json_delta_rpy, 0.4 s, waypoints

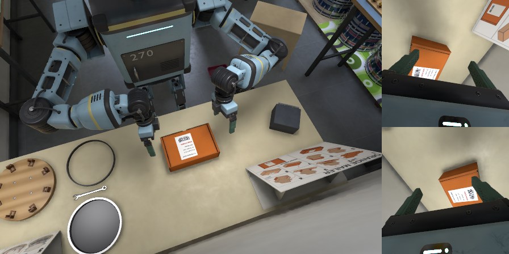R 418 -112 1045, 31 -1 -95, -93 19 -31, 110. L 425 189 1046, 32 -1 -95, 94 16 31, 110. Base. Camera 761 -58 1873, -39 12 -91, 31 95 -1

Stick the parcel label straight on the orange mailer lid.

{"done": true}
